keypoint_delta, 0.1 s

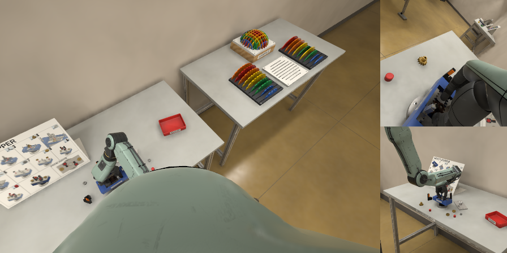R -395 908 266, -6 100 6, -70 0 -71, 15, tips 20 32 149, 20 81 150, 8 52 90, -14 48 79. Base. Camera 988, 0 85 53, 100 0 0

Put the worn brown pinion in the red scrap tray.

R500500501496500497503500503t500505500i501496500m500500500r500500500 B500500500
